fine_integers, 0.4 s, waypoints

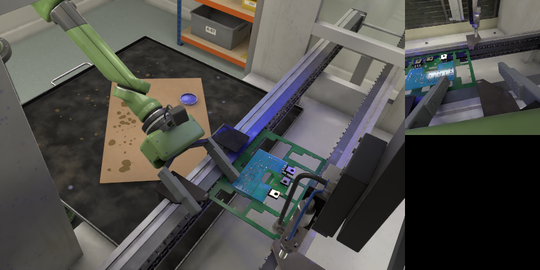R 752 10 169, 91 -13 -40, -7 -98 16, 104. Camera 918 -303 662, -37 59 -71, 81 58 6
75249,1022,16893,24942,464,16109,10378

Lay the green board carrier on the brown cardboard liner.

76179,2868,16813,24556,569,16795,10380
